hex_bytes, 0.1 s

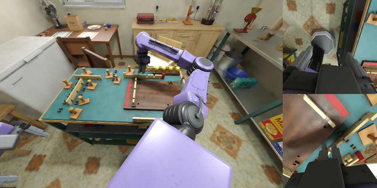R 6 439 563, 0 100 -1, -78 0 62, 15. L -320 312 33, 0 100 0, 16 0 99, 94. Base. Head -52 52. Camera 563, 0 78 62, 100 0 0

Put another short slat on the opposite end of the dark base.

71986B82D7F8814984D71800800800800800800000800800800800800
